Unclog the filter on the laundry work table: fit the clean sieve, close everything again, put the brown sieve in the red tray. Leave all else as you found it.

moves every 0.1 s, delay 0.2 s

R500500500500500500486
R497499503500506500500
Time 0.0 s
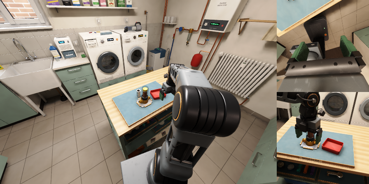C541 R553611359500600500595500531094e535541279

R492497507500514500500
R485495513500527500500
R477493518500540500500
R473491522500547501500
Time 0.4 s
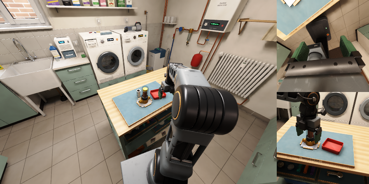C541 R551610361500600500599500516088e535541280

R472491523500550501500
R471491524500551500500
R471490524500552500500
R471491524500552500500
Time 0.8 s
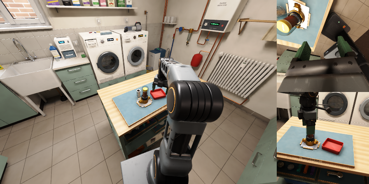C541 R539606371500600500585500447080e533543286

R472491523500552500500
R472493523501552500500
R473494522501552501500
R476496520500551501500
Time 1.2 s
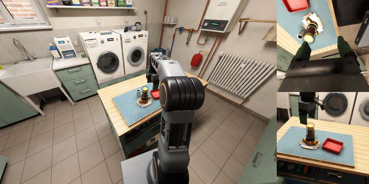C541 R528602380501600499532499405080e531546296

R478499519500549500500
R483503514500542500500
R490507508500531500500
R497506503501518500500
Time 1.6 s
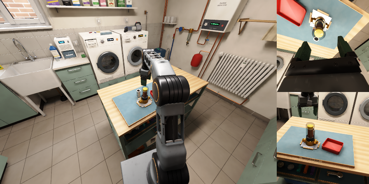C541 R516601390500600500450500413080e527551305

hold
R500500500
hold
R500500500500500500492
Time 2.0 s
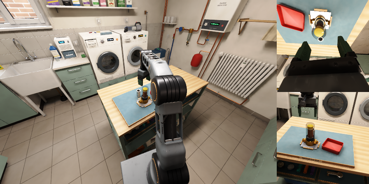C541 R515603392500600500432500427080e526552307

R503501504
R508502510
R508511511
R504523505
R501530501
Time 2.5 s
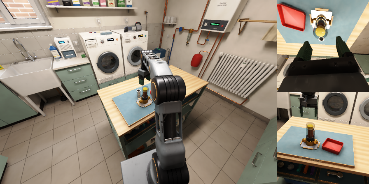C541 R516603394500600500432500427072e526553309

R500533500
R500533500
R500532500
R500528500
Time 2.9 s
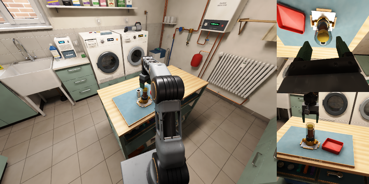C541 R517613395500600500432500427072e527554311

R500523500
R500515500
R500506500
hold
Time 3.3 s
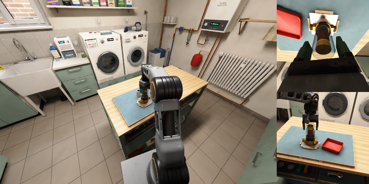C541 R517628395500600500432500427072e526556313

R500499500500500500476
hold
R500500500
hold
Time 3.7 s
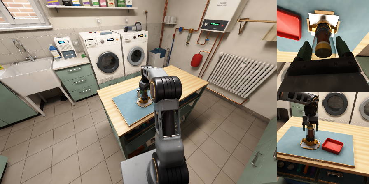C541 R517629395500600500432500427072e526556314

hold
hold
hold
hold
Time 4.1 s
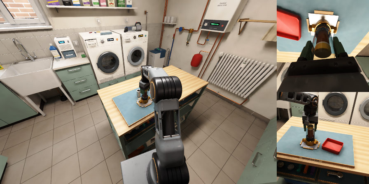C541 R517629395500600500432500427057e526556314

R501500501500475500500
R501500501500450500500
R501500501500441500500
R501500501500441500500
R501500501500440500500
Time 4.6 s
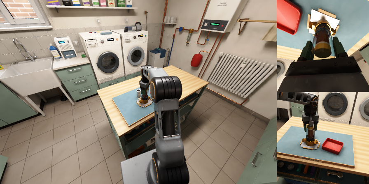C541 R517629395500600500463500407057e526556314

R501500502500441500500
R501500502500441500500
R501500502500440500500
R501500502500439500500
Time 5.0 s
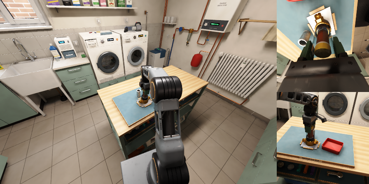C541 R517629395500600500548500412057e526556314

R501500502500440500500
R501500502500440500500
R501500502500441500500
R500500502500441500500
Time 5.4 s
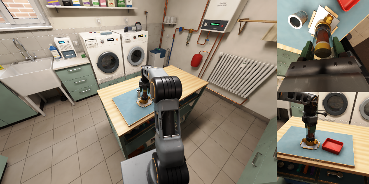C541 R517629395500600500596500473057e526556314

R500500502500440500500
R500500502500440500500
R500500502500441500500
R500500502500441500500
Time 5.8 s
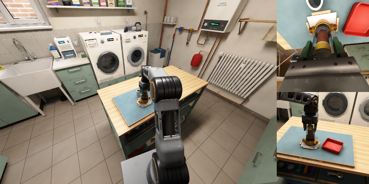C541 R517629395500600500574500567057e526556314

R500500502500440500500
R500500502500440500500
R500500502500440500500
R500500501500440500500
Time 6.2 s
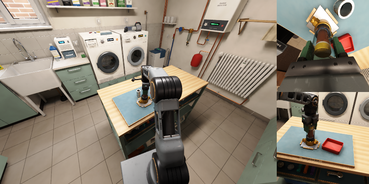C541 R517629395500600500495500600057e526556314

R500500501500440500500
R500500501500440500500
R500500501500445500500
R500500501500465500500
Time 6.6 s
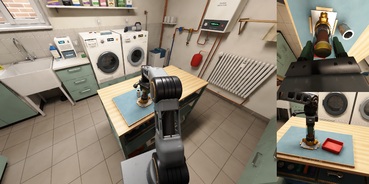C541 R517629395500600500419500558057e526556314

hold
hold
hold
R500500501500500500510
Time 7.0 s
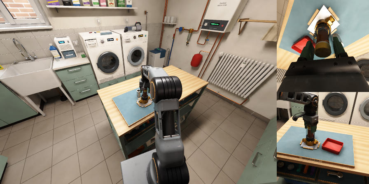C541 R517629395500600500400500508057e526556314

R500500501500500500509
hold
hold
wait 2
R500500500500514500500
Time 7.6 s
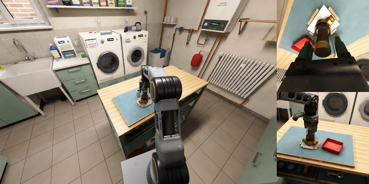C541 R517629395500600500400500508066e526556314

R500500499500538500500
R500500499500553500500
R500500500500558500500
R500500500500560500500
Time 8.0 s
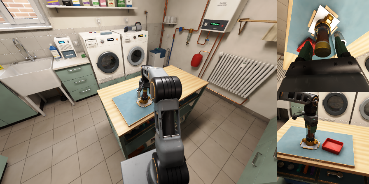C541 R517629395500600500406500534066e526556314

R500500500500559500500
R500500500500558500500
R500500500500559500500
R500500500500559500500
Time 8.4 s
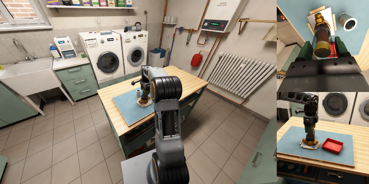C541 R517629395500600500467500595066e526556314

R500499500500559500500
R500500500500558501500
R500500500500558501500
R500500500500560500500
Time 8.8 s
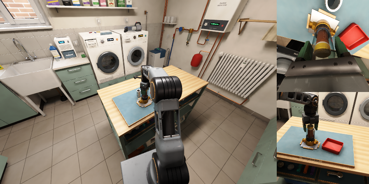C541 R517629395501600500554500584066e526556314

R500500500499560500500
R500500500499558500500
R501500500500558500500
R500500500500560500500
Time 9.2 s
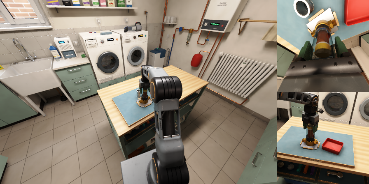C541 R517629395500600500599500510066e526556314

R500500500500559500500
R500500500500558500500
R500500500500559500500
R500500500500560500500
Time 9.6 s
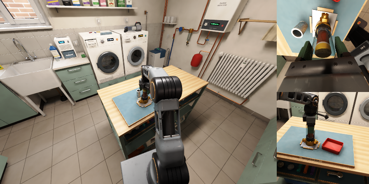C541 R517629395500600500571500429066e526556314

R500500500500560500500
R500500500500559500500
R500500500500558500500
R500500500500559500500
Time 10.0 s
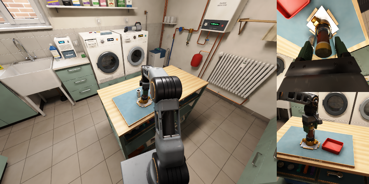C541 R517629395500600500488500401066e526556314

R500500500500560500500
R500499500500546500482
R500500500500522500500
R500500500
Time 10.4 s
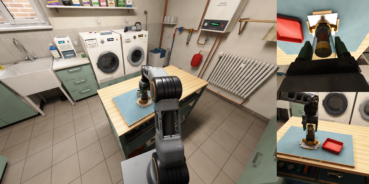C541 R517629395500600500416500446066e526556314

R500500500500500500500
hold
hold
R501500500500487500500
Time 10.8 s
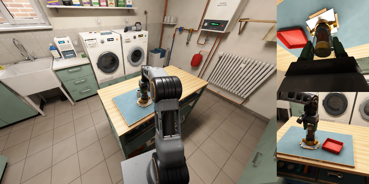C541 R517629395500600500407500464057e526556314

R501500500500463500500
R501500500500446500500
R501500500500441500500
R501500501500441500500
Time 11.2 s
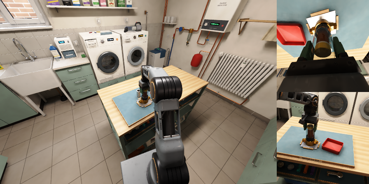C541 R517629395500600500419500442057e526556314

R501500501500440500500
R501500501500440500500
R501500501500440500500
R501500501500440500500
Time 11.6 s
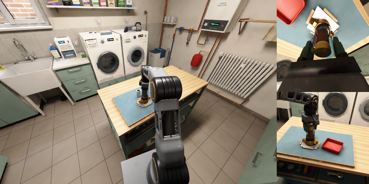C541 R517629395500600500483500402057e526556314

R501500501500439500500
R501500502500440500500
R501500502500440500500
R501500502500440500500
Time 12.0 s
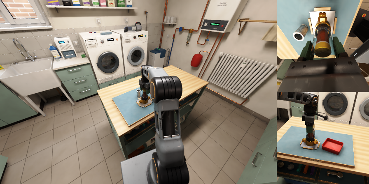C541 R517629395500600500574500433057e526556314

R501500502500440500500
R500500502500439500500
R500500502500440500500
R500500502500441500500
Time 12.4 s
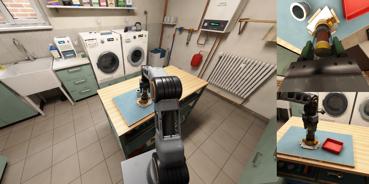C541 R517629395500600500599500516057e526556314

R500500502500440500500
R500500502500440500500
R500500502500439500500
R500500501500441500500
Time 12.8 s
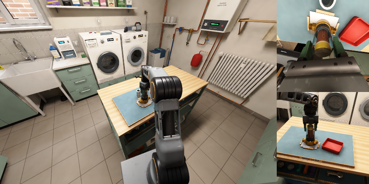C541 R517629395500600500559500581057e526556314

R500500501500441500500
R500500501500440500500
R500500501500441500500
R500500501500441500500
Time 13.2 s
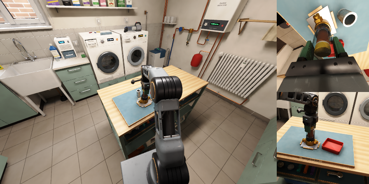C541 R517629395500600500461500592057e526556314

R500500501500441500500
R500500500500454500500
R500500500500478500500
hold
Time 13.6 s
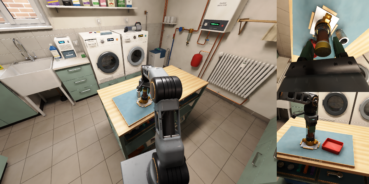C541 R517628395500600500404500528057e526556314

hold
R500500500500500500510
R500500500500500500508
hold
hold
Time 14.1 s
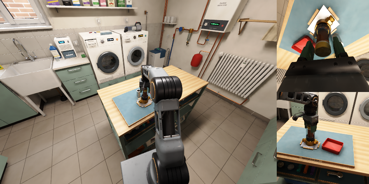C541 R517628395500600500400500509057e526556314

R500500500500504500500
R500500500500525500500
R500500500500547500500
R500500500500556500500
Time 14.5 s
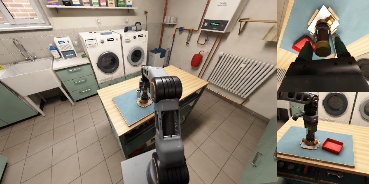C541 R517628395500600500401500511065e526556314

R500500500500558500500
R500500500500559500500
R500500500500560500500
R500499500500559500500
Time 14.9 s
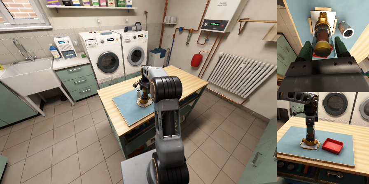C541 R517628395500600500429500571065e526556314

R500499500500559500500
R500500500500559501500
R500500500500559501500
R500500500499559500500
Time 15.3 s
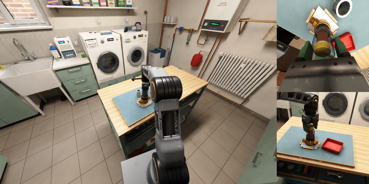C541 R517628395500600500522500598065e526556314

R500500500499559500500
R500501500500560500500
R500500500500559500500
R500500500500558500500
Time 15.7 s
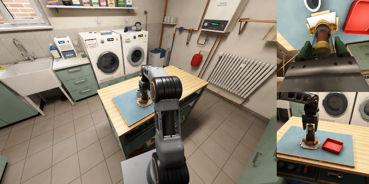C541 R517628395500600500590500543065e526556314

R500500500500558500500
R500500500500559500500
R500500500500559500500
R500500500500560500500
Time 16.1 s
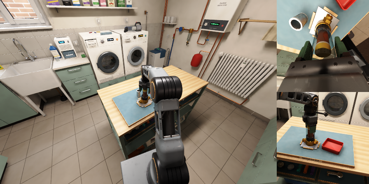C541 R517628395500600500590500456065e526556314

R500500500500559500500
R500500500500558501500
R500500500500559501500
R500499500500560500500
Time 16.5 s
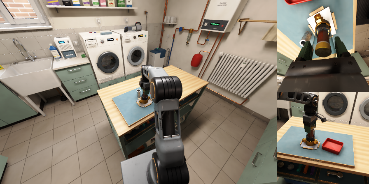C541 R517628395500600500522500403065e526556314

R500500500500559500500
R500500500500558500500
R500500500499554500483
R500500500500535500500
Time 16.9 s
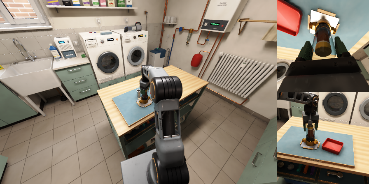C541 R517628395500600500437500422065e526556314

hold
R500499500500502500500
hold
hold
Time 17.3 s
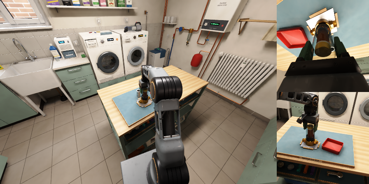C541 R517628395500600500407500464058e526556313

R501500500500495500500
R501499500500475500500
R501499500500453500500
R501499500500443500500
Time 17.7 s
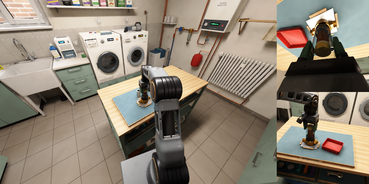C541 R517628395500600500408500462057e526556313

R501499500500441500500
R501499500500440500500
R501499501500439500500
R501499501500440500500
